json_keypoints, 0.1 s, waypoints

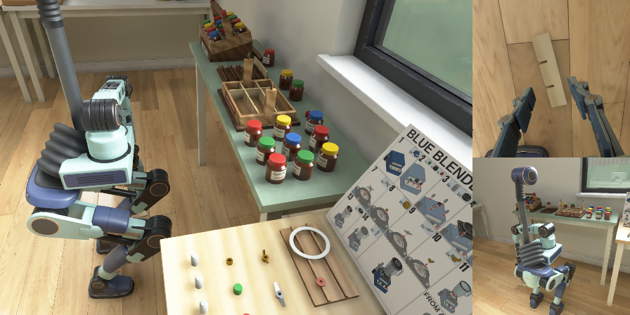R 43 388 121, 0 0 -100, 97 25 0, 56. Base. Camera 263 -1040 1395, 18 78 -60, 98 -19 4
{"arm": {"points": [42.3, 387.9, 241.2, 5.6, 378.8, 121.1, 79.5, 397.9, 121.3]}, "base": [0.0, 0.0, 0.000]}

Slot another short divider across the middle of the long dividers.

{"arm": {"points": [42.2, 388.0, 222.7, 5.5, 378.9, 102.6, 79.4, 398.1, 102.8]}, "base": [0.2, 0.9, 0.000]}
